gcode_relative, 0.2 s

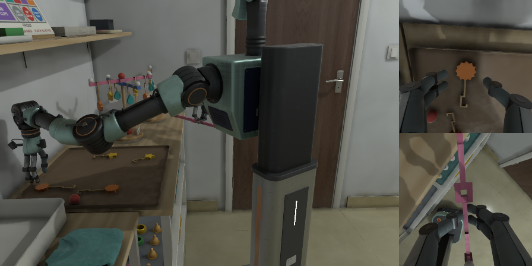R 645 -136 899, 0 0 -100, 24 -97 1, 2, tips 0 -10 145, 12 9 146, -12 9 146. L 438 678 888, -2 0 -100, 87 -50 -2, 64, tips 0 41 146, 12 -40 147, -12 -40 147. Base. Camera -750 694 1390, 81 -48 -33, -51 -86 -2

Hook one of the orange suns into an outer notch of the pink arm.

T1 G91 G1 X0.0 Y0.0 Z0.0 A0.0 B0.0 C0.0 S0.0
T2 G91 G1 X0.2 Y0.1 Z-2.6 A0.0 B0.0 C0.0 S64.4
